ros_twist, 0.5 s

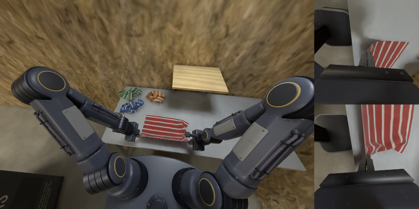R 301 -175 91, 14 21 -97, 99 1 15, 2. L 300 179 92, 15 -23 -96, 99 1 15, 2. Base. Head 8 52. Camera 47 11 790, 61 9 -79, 14 -99 0

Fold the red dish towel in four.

right_twist: {linear: {x: -0.046, y: -0.001, z: 0.001}, angular: {x: -0.20, y: 0.15, z: -0.02}}
right_gripper: {position: 0.000}
left_twist: {linear: {x: -0.038, y: 0.000, z: -0.001}, angular: {x: 0.00, y: 0.16, z: -0.01}}
left_gripper: {position: 0.003}
cmd_vel: {linear: {x: 0.000, y: 0.000}, angular: {z: 0.000}}
head: {pan: 0.00, tilt: 0.00}
